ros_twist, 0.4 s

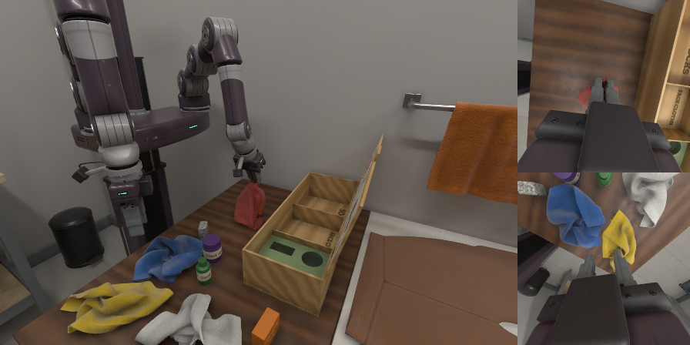R 333 -319 191, 0 0 -100, 71 -70 0, 36. L 401 103 144, 0 43 -90, 100 0 0, 8. Base. Camera 813 -585 532, -46 79 -41, 87 50 -1

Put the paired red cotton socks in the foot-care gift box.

right_twist: {linear: {x: 0.000, y: 0.000, z: 0.000}, angular: {x: 0.00, y: 0.00, z: 0.00}}
right_gripper: {position: 0.036}
left_twist: {linear: {x: 0.001, y: 0.088, z: -0.090}, angular: {x: -0.12, y: 0.02, z: 0.01}}
left_gripper: {position: 0.005}
cmd_vel: {linear: {x: 0.000, y: 0.000}, angular: {z: 0.000}}
